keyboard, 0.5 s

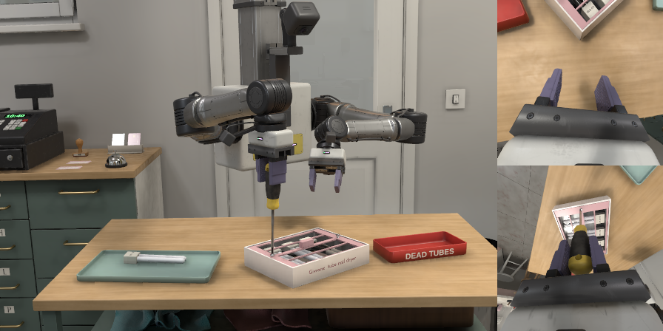R 40 272 1237, 0 100 0, -59 0 81, 31. L 194 370 1553, -19 76 -62, -96 -1 28, 56. Base. Camera 496, -1 19 98, 100 3 0

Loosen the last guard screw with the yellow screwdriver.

R> d1 f7 w1 q10 x9
